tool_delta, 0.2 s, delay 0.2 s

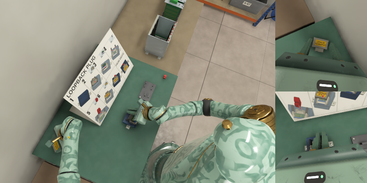R 49 1020 295, -66 70 28, 37 -1 93, 6. L -313 1035 117, -51 82 -26, -49 -2 87, 57. Base. Camera 1075, 8 93 37, 100 -9 0

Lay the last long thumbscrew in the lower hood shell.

R498500501500501501494 L500500500500500500499 B500500500
